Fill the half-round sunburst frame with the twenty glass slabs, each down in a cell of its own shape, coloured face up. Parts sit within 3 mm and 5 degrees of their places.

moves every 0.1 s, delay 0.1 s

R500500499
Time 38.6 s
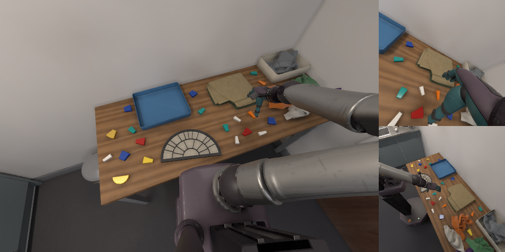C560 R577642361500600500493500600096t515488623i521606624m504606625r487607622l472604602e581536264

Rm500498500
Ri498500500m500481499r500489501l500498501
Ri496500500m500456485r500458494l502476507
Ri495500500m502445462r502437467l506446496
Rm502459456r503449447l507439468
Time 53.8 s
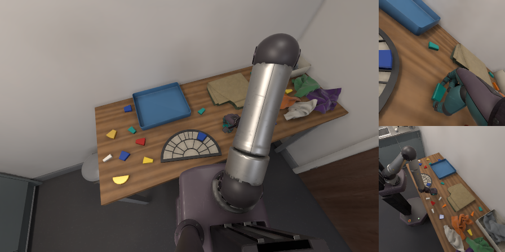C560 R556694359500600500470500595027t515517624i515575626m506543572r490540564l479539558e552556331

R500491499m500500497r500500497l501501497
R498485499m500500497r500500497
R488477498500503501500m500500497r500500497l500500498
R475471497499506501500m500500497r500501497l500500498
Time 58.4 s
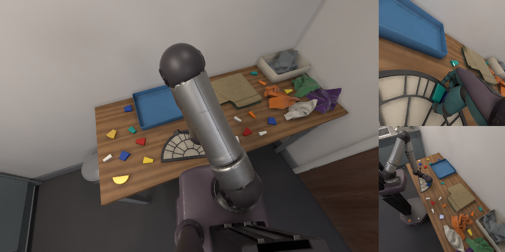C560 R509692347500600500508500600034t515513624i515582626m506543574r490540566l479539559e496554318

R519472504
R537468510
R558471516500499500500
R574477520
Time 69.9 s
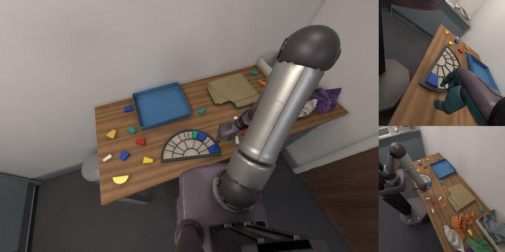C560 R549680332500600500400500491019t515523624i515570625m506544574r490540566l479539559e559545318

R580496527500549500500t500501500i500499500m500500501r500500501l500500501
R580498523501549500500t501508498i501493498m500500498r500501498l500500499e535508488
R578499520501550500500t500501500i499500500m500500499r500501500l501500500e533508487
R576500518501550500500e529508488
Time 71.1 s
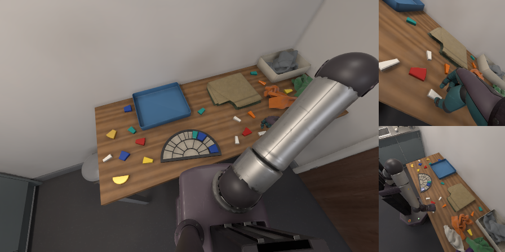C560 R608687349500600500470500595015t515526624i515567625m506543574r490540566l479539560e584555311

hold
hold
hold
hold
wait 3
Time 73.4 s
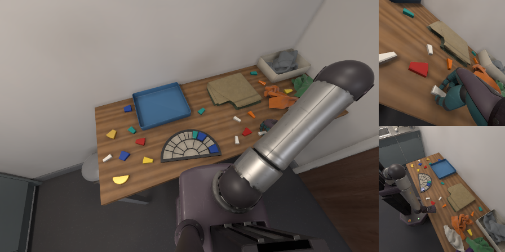C560 R608694350499600500473500596007t515531624i515563625m506543575r490540566l478539560e588561314

Rt501508498i501493498m500500498r500500498l501500498
Rt501515496i501489496m500500497r500500497
Rt501515496i502488496m500500497r500500497l501500497
Rm500500497r500500497
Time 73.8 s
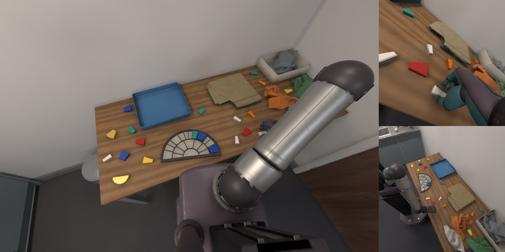C560 R608694349500600500473500596005t515532624i515561625m507544572r490540564l479539558e588561314

Ri502487496m500500497r500500497l501500497
R499496499m500500497r500500497
R499489499m500500497r500500497l500500498
R496481500500500499500m500500497r500500497l500500498
R485470501500503499500
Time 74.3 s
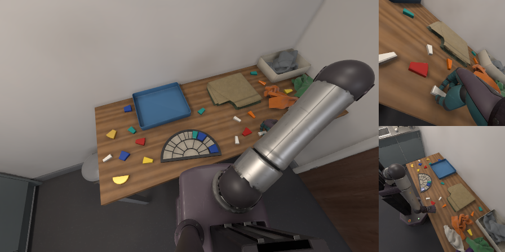C560 R608693349500600500473500596005t515532624i515561625m507544568r490540560l479539555e588561313

R469463503499506499500m500500497r500501498l500501498
R448465506499511499500
R431472507499514499500
R423483507498515499500m500501498r499501499l500501499
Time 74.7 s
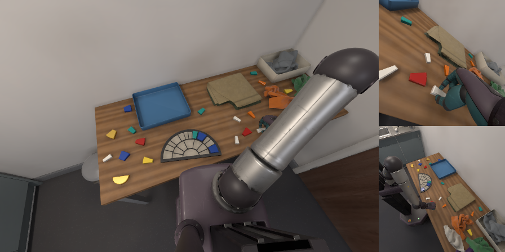C560 R601684351501600499478501597005t515532624i515561625m507544565r490541558l479540552e579551311

R422491505497515499500
R424496503497514500500
R425499502497514500500t502514496r500501499l500501499
R425500500498513499500
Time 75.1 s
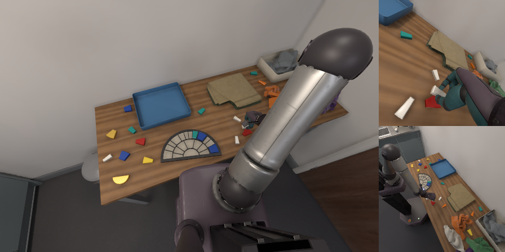C560 R577679354501600497494503600006t515532624i515561625m507545563r490541557l478541552e564543311

R423500499498513499500
R421500496498513499500
R420499494498514499500
R420499492498514499500
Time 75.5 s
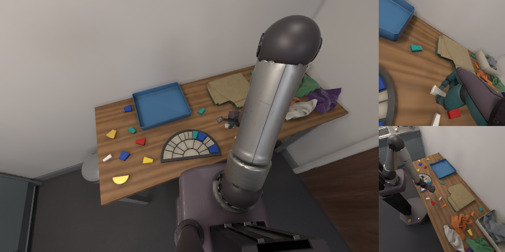C560 R553680354501600495508505600005t515532624i515561625m507545563r490542556l478542551e542540316

R421499490499513500500e416500480
R424499487499512500500e426500473
R427499484499512500500e435501468
R432500482498512500500e439502463
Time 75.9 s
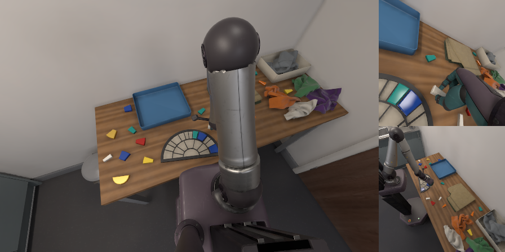C560 R529679352501600493522507597005t516532624i515561625m507545563r490542556l478542551e516540312

R436500481498511500500e437506456
R441500481498511500500e438509451
R444499481499510501500e453507457
R444501480499510501500e475503473
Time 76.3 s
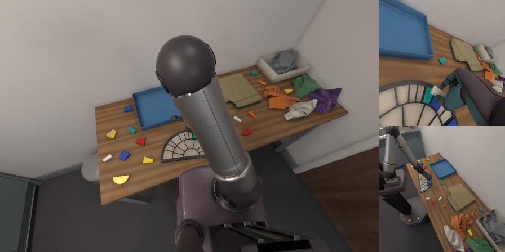C560 R509679347501600491534508594005t516532624i515561625m507545563r490542556l478542551e496541299

R441504476499511501500
R440509471497513501500
R443515469497513501500
R451519472497512501500
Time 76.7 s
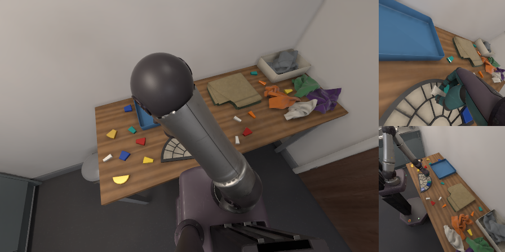C560 R490680341499600491544509589005t516532624i515561625m507545563r490542556l478542551e489543293

R464520478498509500500
R477517485498506500500
R488510492
hold
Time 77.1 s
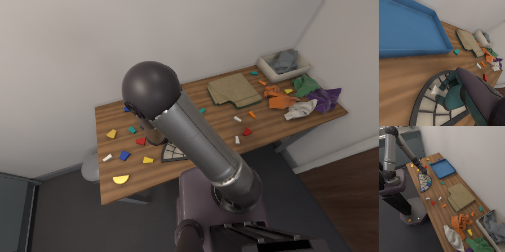C560 R477686333498599488553511584005t516532624i515561625m507545563r490542556l478542551e484548295

R499501498
hold
hold
hold
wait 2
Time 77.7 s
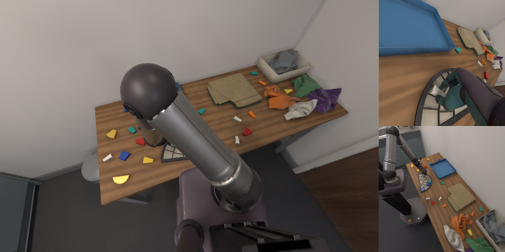C560 R476687332498599487554512583005t516532624i515561625m507545563r490542556l478542551e483549295

R503499500
Re497500496
hold
hold
hold
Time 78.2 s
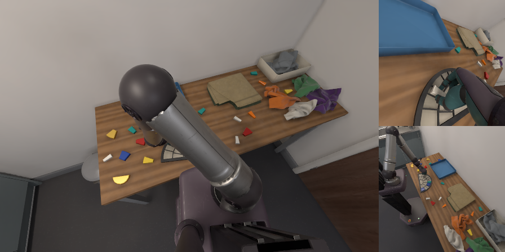C560 R476687333498599487554512583005t516532624i515561625m507545563r490542556l478542551e482549295

R501500499
hold
R501501499
R501505499
R502509499
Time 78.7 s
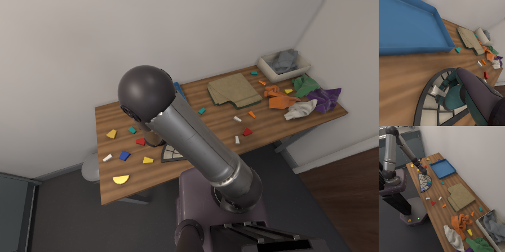C560 R476688333498599487554512583005t516532624i515561625m507545563r490542556l478542551e482549294

R502511499
R501509500
R501506502
R500503502503500500500
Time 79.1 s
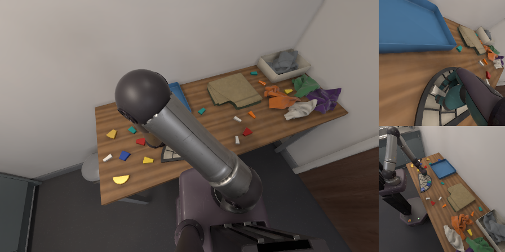C560 R476691333498599487554512583005t516532624i515561625m507545563r490542556l478542551e480551295

R500503500509500498500
R500503497513500498500
R500502496512500498500
Rt500508498i501492498r500501500
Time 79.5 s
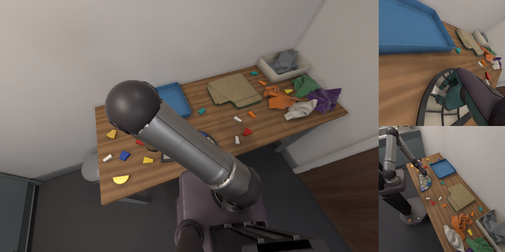C560 R476692333500600496554504584005t516532624i515561625m507545563r490542556l478542551e475554291

R501499499t500501500i500499500r500501500
Rt500498500i500502500r500499500
Rt500496500i500503500r500499500
Rt500496500i500504500
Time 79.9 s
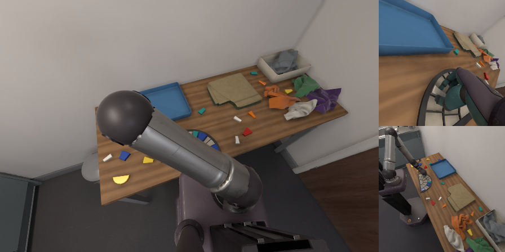C560 R476692333500600500554500584008t515530624i515563626m507545563r490542556l478542551e472556287

Ri500503500
Rt500498500i500503500m500501503r500498502l500499501
Rm500500505r500499506l501498505
Rm500500506r500499506l500498504
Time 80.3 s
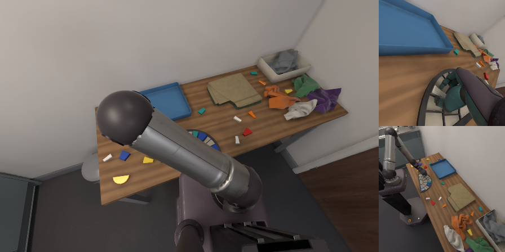C560 R476692333500600500554499584014t515527624i515567626m507545565r490541557l478541551e472556287

Rm499498507l501498504
Rm499499505r500500502l500499504
Rm500499504r500500502
Rm500500502r500500502l500500503
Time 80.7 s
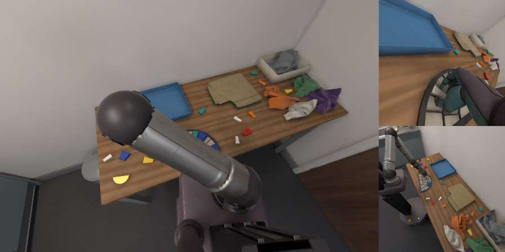C560 R476692333500600500554500584014t515527624i515568626m506543572r490540563l478539557e472556287

Rm500500502r500500502
Rr500500502
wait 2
R501492499
R499483500
R488475504500501500500
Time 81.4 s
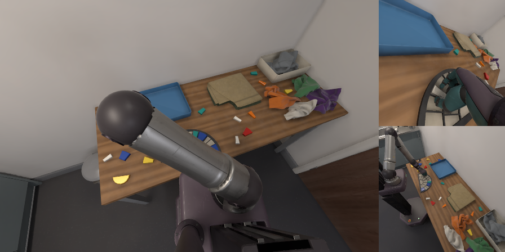C560 R476692333500600500554499584014t515527624i515568626m506543574r490540566l478539559e472555287

R475471509t500495500i500504500
R456473516500502500500e514490511
R442477521500503500500e505501513
R431484525500504500500t500498500e494513516
